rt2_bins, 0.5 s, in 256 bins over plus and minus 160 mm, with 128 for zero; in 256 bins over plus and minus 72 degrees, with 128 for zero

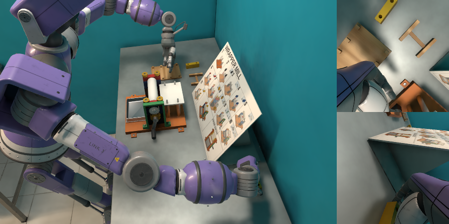R 652 -238 18, 52 1 -86, -2 100 0, 55, tips 15 -8 124, 15 80 126, 6 43 74, -10 40 66. L 418 327 113, -19 -91 -38, -5 -37 93, 11, tips 15 -28 124, 15 -65 126, 6 -43 73, -10 -40 66. Base. Camera 366 -715 878, 2 70 -71, 99 -9 -7

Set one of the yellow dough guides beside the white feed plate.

0 128 128 128 128 128 128 163 128 147 130 130 112 124 128 128 126 128 128 127 132 168 150 182 115 121 225 128 128 128 128 128 128 128 128 128 128 128 128 128 128 128
